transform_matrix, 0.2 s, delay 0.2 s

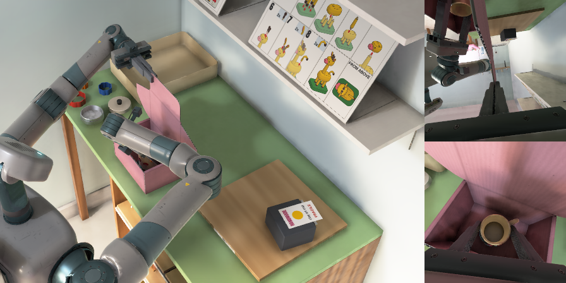R 614 144 53, 51 0 -86, 0 -100 0, 78. L 699 202 307, -26 -97 -1, 97 -26 0, 2. Base. Camera -326 -885 1497, 55 45 -70, 66 -75 4
right matrix: 0.857 0.003 0.515 0.614 0.002 -1.000 0.001 0.144 0.515 0.000 -0.857 0.053; gripper: 0.078
left matrix: 0.000 0.965 -0.261 0.699 0.006 -0.261 -0.965 0.202 -1.000 -0.002 -0.005 0.307; gripper: 0.002
base: 0.000 0.000 0.000

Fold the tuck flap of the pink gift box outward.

right matrix: 0.858 0.002 0.514 0.614 0.002 -1.000 0.001 0.145 0.514 0.001 -0.858 0.094
left matrix: 0.000 0.965 -0.261 0.700 0.005 -0.261 -0.965 0.202 -1.000 -0.001 -0.004 0.307; gripper: 0.000
